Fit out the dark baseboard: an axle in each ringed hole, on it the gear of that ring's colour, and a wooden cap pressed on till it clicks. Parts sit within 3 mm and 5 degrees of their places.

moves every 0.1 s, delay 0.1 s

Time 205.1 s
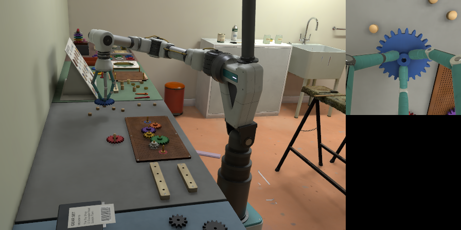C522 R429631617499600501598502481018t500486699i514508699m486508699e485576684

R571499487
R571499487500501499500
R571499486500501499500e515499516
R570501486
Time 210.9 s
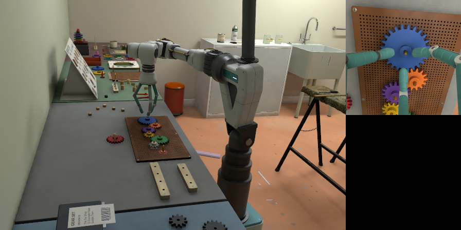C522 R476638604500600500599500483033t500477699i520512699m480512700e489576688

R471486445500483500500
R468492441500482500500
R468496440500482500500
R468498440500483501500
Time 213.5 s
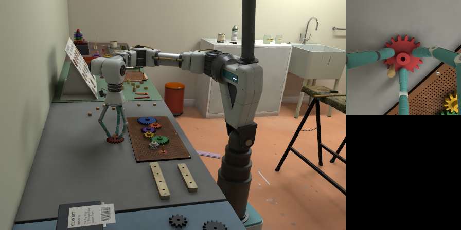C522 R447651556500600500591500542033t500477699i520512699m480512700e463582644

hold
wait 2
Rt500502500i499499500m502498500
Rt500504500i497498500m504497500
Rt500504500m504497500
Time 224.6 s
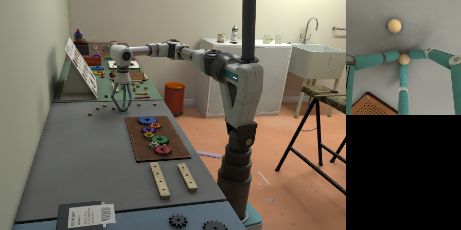C522 R443653642500600500588500547016t500486700i514508700m488507700e508581702

Rt500508497i489494496m511493495
Rm511494496
hold
R501497499
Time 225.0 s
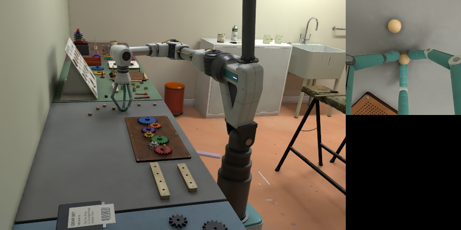C522 R443653642500600500588500547014t500487699i513507699m489506699e508581702

R501496499i490494496
R501492499
R501487500
R501479500
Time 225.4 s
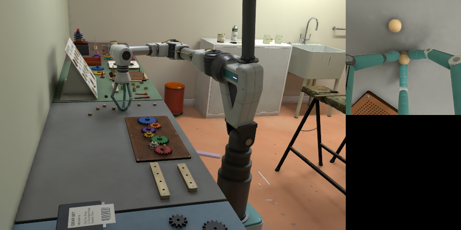C522 R442652642500600500588500547014t500487699i513507699m489506699e508580702

R502473499
R504466497
R509462492
R520462482
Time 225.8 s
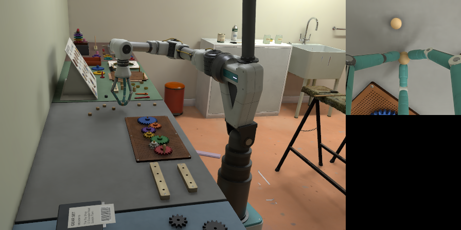C522 R443641641500600500588500547014t500487699i513507699m489506699e508579702

R531467470
R541477461e493495496
R546486456e490495494
R549493455
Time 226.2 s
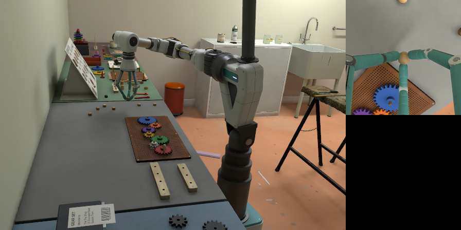C522 R454632630499600501588501547014t500487699i513507699m489506699e505578700

R549498454
R548502455499500499500
R547507456
R541514463
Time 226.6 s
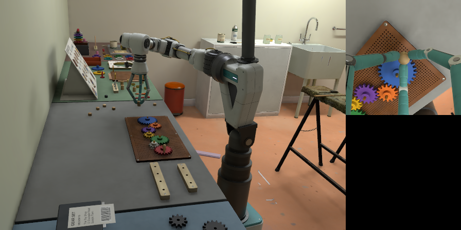C522 R470633614499600500588501547014t500487699i513507699m489506699e498577696

R533519470
R521521481
R511519490
R505512496
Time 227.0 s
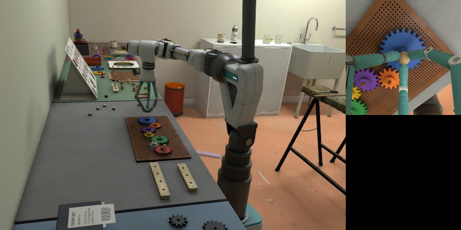C522 R478640606500600500588500547014t500487699i513507699m489506699e494579692

R502506499
hold
hold
hold
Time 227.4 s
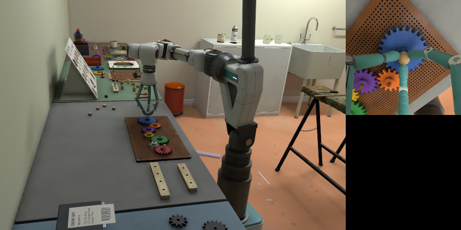C522 R478642606500600500588500547014t500487699i513507699m489506699e494580692

R501501498t500510497i486492495m513493495
R501503498t500518493i476486489m523487489
R501505498t500525489i467481483m532482483
R501506499t500525489i467481482m533482483
R501506499i467480482
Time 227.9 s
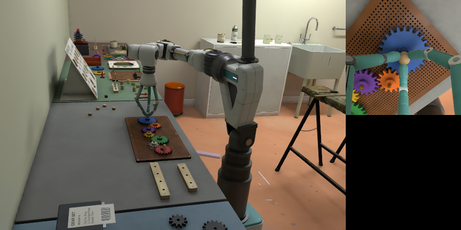C522 R478643606500600500588500547012t500489698i512508699m490506699e494580692

R501505499t500523491m532481483
R501505499
R501506500
R501507500
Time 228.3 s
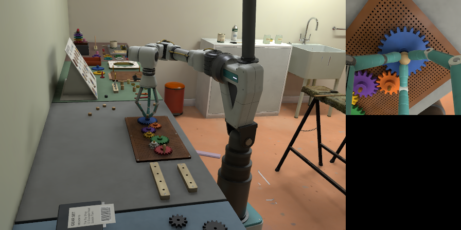C522 R478645606500600500588500547012t500489698i512508699m490506699e494581692

R501509500
R501511500
R501511500
R501510500t500524490i468481484
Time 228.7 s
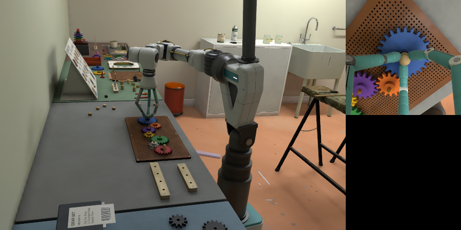C522 R478646605500600499588501547012t500489698i512508698m490506699e494581692

R501507500
hold
hold
R501504500t500512496i483490494m517491493
R501500500t500499500i500500501m500500501
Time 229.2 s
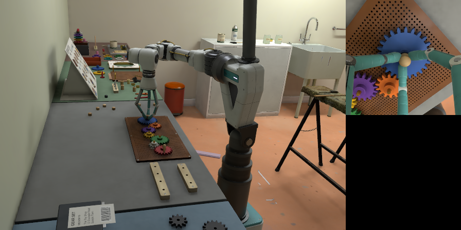C522 R478647605500600500588500547011t500490697i512508698m489505698e494581692

R501498500i501500500m499500500e503496503
R502495500t500499500i501500500m499501500
R502492500t500498500i501500500m499501500
R502488500t500498500i502501500m499501500
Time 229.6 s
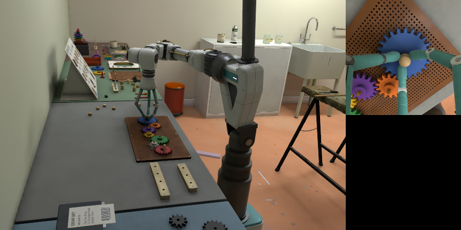C522 R478646606500600500588500547017t500487698i514509699m486506699e494580693

R502480500t500493501i506503500m494505500
R501473501t500493501i505502500m494505500
R499469508m496504500
R495469518t500498501i500500501
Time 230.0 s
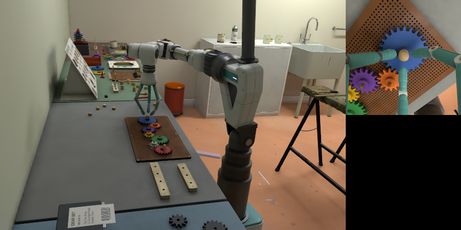C522 R478639606500600500588500547031t500479699i519512699m481511699e494578693

R490475535t500499501
R486482549
R483490559t500499500
R482495563
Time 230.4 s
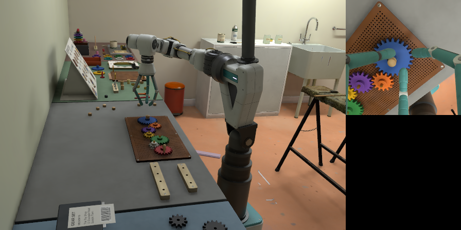C522 R475632618500600499588500547031t500478700i519511700m481511699e502577699

R482497564i501500500
R482498563
R482500563
R482503562e539502515
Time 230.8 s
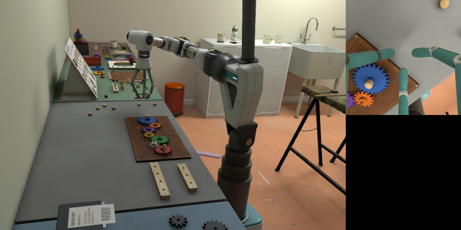C522 R468632643500600499588500547032t500478700i520511700m481511699e524578710

R482511560e537503513
R484519556e532504510
R488529544
R492533530
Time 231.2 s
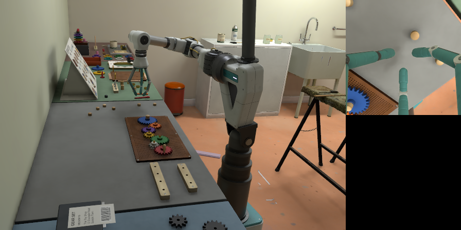C522 R463636660500600499588500547032t500478700i520512700m481511699e533578712

R496531515
R499524506
R501514501
hold
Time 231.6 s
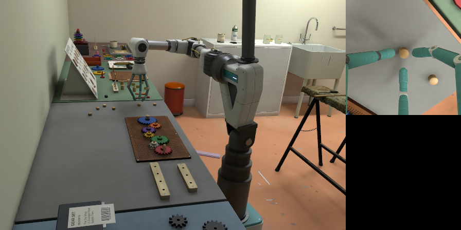C522 R461647667500600500588500547032t500478700i520512700m481511699e537578713

hold
hold
R501505499
R501511499
R502514500
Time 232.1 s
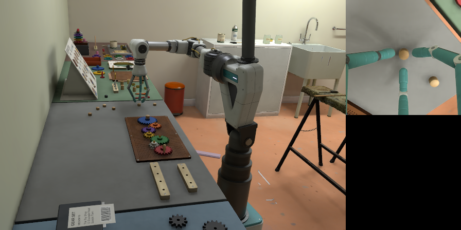C522 R461648666500600500588500547032t500478700i520512700m481511699e537578714

R502513500
R502508500
hold
R501500499
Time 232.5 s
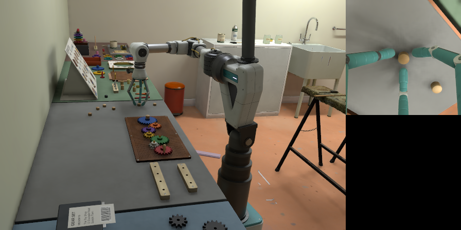C522 R462653667500600500588500547032t500478700i520512700m481511699e538578714

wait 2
Rt500505500i495497500m504498500
hold
Rt500505500i495497500m504498500
Rt500505500i495497500m504498500
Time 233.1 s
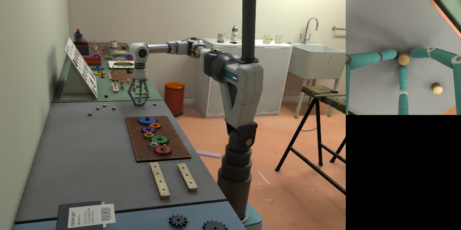C522 R462653666500600500588500547023t500482700i515509700m484509699e538578714

Rt500505500i495497500m504498500
Rt500505500i495497500m504498500
Rt500502499i497498498m502499499
Rt500506497i492495496m507496497
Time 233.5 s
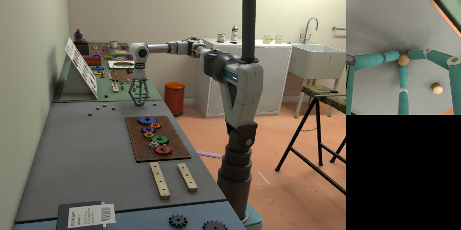C522 R462653666500600500588500547016t500486700i512507700m487508700e538578714

Rt500508497i489493495m511494496
Rm510494496
hold
R501497499
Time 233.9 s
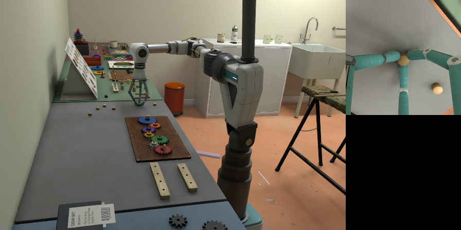C522 R462653666500600500588500547014t500487699i511506699m488508699e538578714

R501494499
R501490499i489495497
R501483500
R501476500
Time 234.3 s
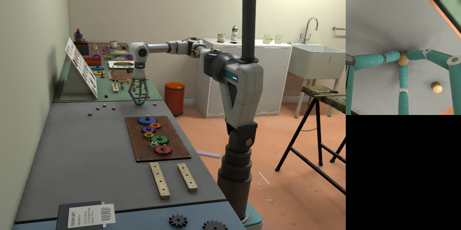C522 R461651666500600500588500547014t500487699i511506700m487507699e538578714

R502468498
R504461493e495503499
R509459481
R515461464
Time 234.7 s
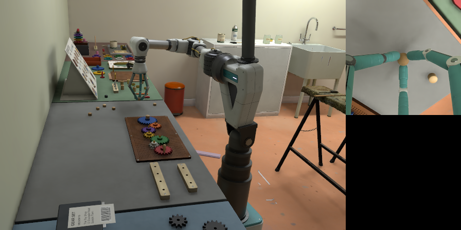C522 R462641665500600500588500547014t500487699i511507700m487507699e536578713

R521470449
R524480438
R526490434
R527496433
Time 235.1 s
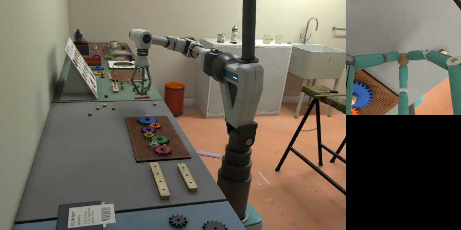C522 R468631649499600500588501547014t500487699i511507700m487507699e526578711

R528498433
R528498433
R528499433
R527499433e444499463
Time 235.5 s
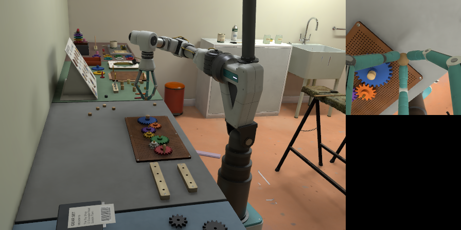C522 R476631626499600500588500547014t500487699i511507700m487507699e509577703

R527501433e444496458
R527504433
R525511439
R522519448
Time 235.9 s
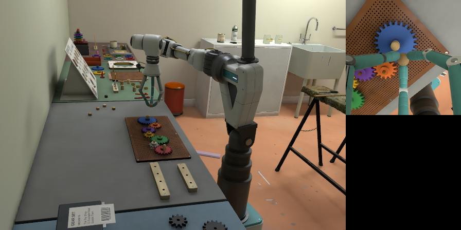C522 R484632603500600500588500547014t500487699i511507700m487507699e488576687

R516524463i490494496
R510524478
R505519491
hold
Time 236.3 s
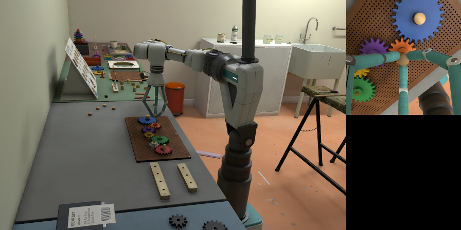C522 R488640591500600500588500547014t500487699i511506700m487507699e480579678

hold
R501500499
R501499499
hold
Rt500510497i486492494m514493495
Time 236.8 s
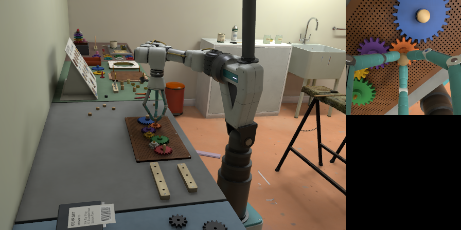C522 R488642591500600500588500547014t500487699i511506700m487507699e480580678

R501501500t500518493i476486488m524487490
R501503500t500525489i467481482m533482483
R502505500t500525489
R502505500t500524490i467481482m533481483
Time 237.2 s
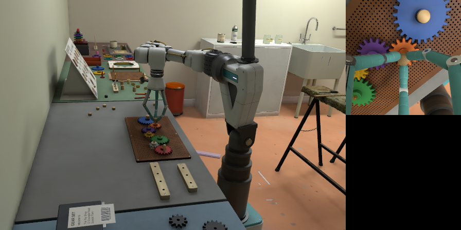C522 R488643591500600500588500547012t500489698i510506699m488508699e480580678

R502505500t500523491m533480483
R501505500i466481482
R501506499
R501506499
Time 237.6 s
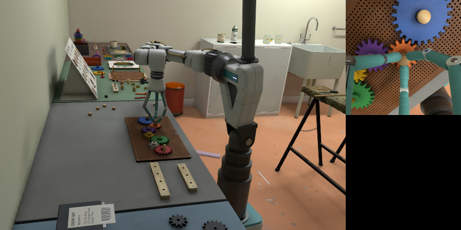C522 R488645591500600500588500547012t500489698i510506699m488508699e481581678

R502507499
R502509500
R501511500i466482482m532479483
R501512500
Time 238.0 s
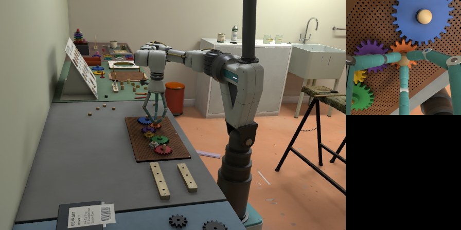C522 R488646591500600499588500547012t500489698i510506699m488508698e481581679

R502512499t500524490i467481483m532480484
hold
hold
R502507500501500500500
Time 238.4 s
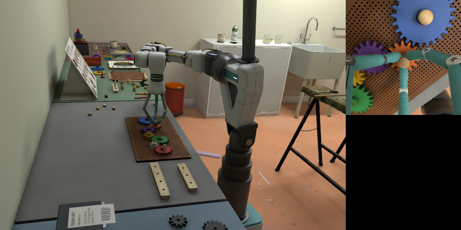C522 R488647591500600499588500547011t500489698i510504698m488508698e481582679

Rt500518493i475487488m525485489
R502504500t500506498i491496497m509495497
R502500500t500499500i500501500m500500501
R502497500t500499500i501501500m499500501
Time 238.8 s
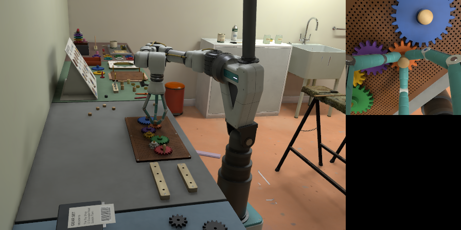C522 R488647591500600500588500547012t500489698i511503698m488508698e481582678

R502495499t500499500i501501500m499500500
R502492499t500498500i501501500m499501499
R502488499t500494500i506504500m495502499
R501481499t500493501i506505501m494502501e502490504
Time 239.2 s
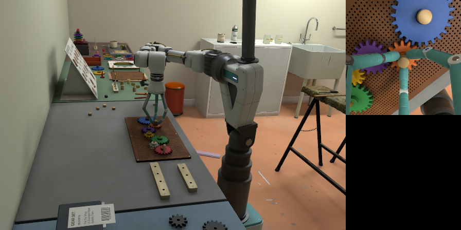C522 R488646591500600500588500547017t500486698i513505699m486509699e480582678

R501474501i505505501m496502501
R500468509t500497501m499500501
R499466521
R497472540
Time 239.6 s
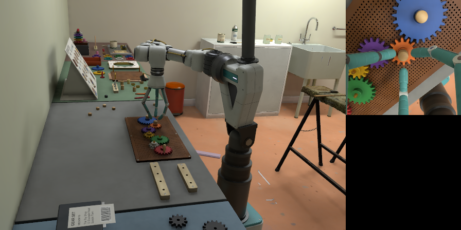C522 R488637592500600500588500547031t500479699i519510699m481511699e482577680

R497480556
R496489567
R496494571
R495498571
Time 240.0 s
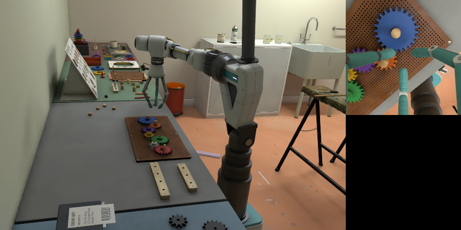C522 R487631611500600500588500547031t500478699i519511699m481511699e503577699

R495499570
R495499570e583503537
R495499570e579504528
R495499570e574507521
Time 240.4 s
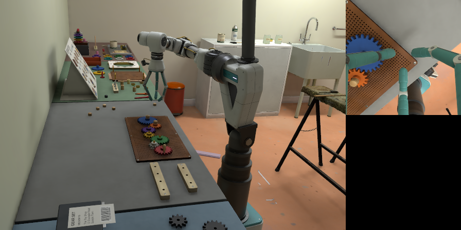C522 R486631632500600500588500547031t500478699i519511699m481511699e524577710

R495502570
R495509569
R495518564
R496529552e545502503
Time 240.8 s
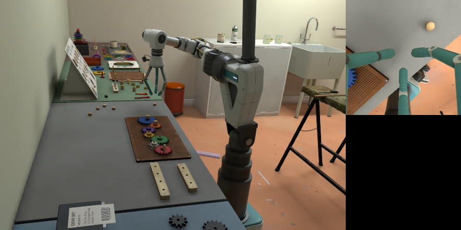C522 R484633659500600499588500547031t500478699i519511699m481511699e553579715

R498536536e531504501
R499534520
R500527508
R501516502
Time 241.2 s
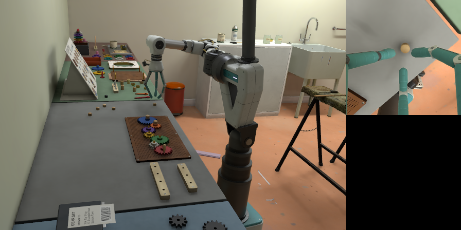C522 R484643671500600500588500547031t500478699i519511699m481511699e560580715

hold
hold
hold
hold
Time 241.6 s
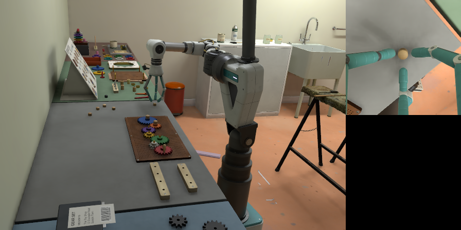C522 R484647672500600500588500547031t500478699i519511699m481511699e561580715

R501505499
R501511498
R501515498
R501513499
R501508499
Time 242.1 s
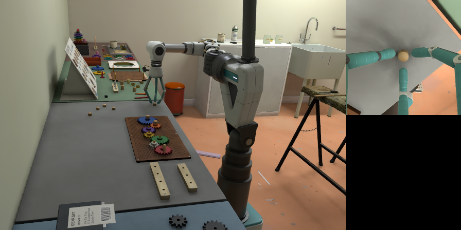C522 R483651672500600500588500547031t500478699i519511699m481511699e561580715

hold
hold
hold
Rt500502500i497499500m502499500
Rt500504500i496498500m504498500
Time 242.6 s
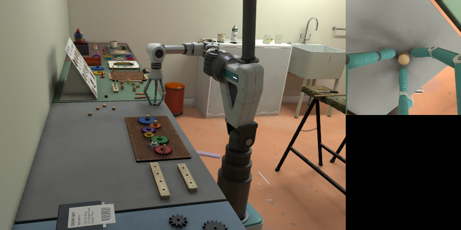C522 R483653672500600500588500547030t500479699i518510699m481511699e561580715

Rt500504500i496498500m504498500
Rt500504500i496498500m504498500
Rt500504500i496498500m504498500
Rt500504500i496497500m504498500
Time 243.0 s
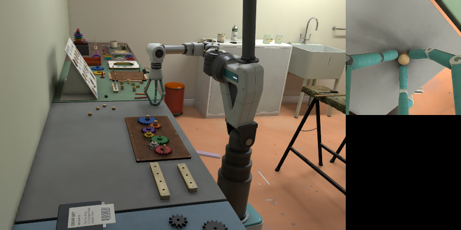C522 R483653672500600500588500547018t500484699i513508699m486508699e561580715

Rt500504500i496497500m504498500
Rt500501500i497498499m503498499
Rt500505498i492496497m508495497
Rt500508497i489494495m511494495
Rm510494496
R501498499
